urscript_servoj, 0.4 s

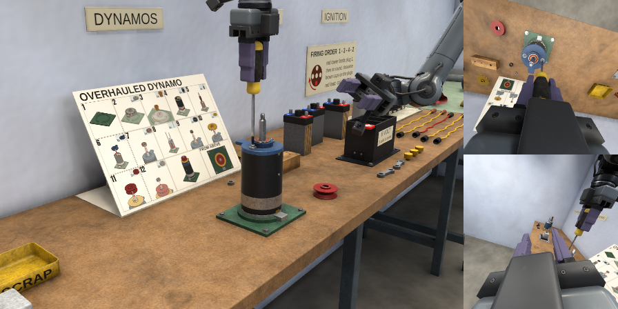R joints 27 6 -102 27 56 63 46, 389 57 276, 11 98 15, 85 -18 50, 44. L joints 30 -8 -14 61 70 -91 119, 559 168 317, 3 -3 -100, 13 99 -2, 30. Torso joints 774. Base. Camera 143 942 427, 49 -82 -30, -86 -52 -1
servoj([0.4699, 0.0966, -1.7817, 0.4706, 0.9690, 1.1056, 0.7959]) # right
rq_move(135) # right
servoj([0.5268, -0.1438, -0.2456, 1.0706, 1.2302, -1.5935, 2.0694]) # left
rq_move(174) # left
set_torso([0.774])
set_base([0.000, 0.000, 0.0000])

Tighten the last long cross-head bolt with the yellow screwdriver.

servoj([0.4934, -0.1371, -0.2268, 1.1025, 1.0720, -1.5877, 1.8948]) # left
rq_move(255) # left
set_base([0.000, 0.000, 0.0003])
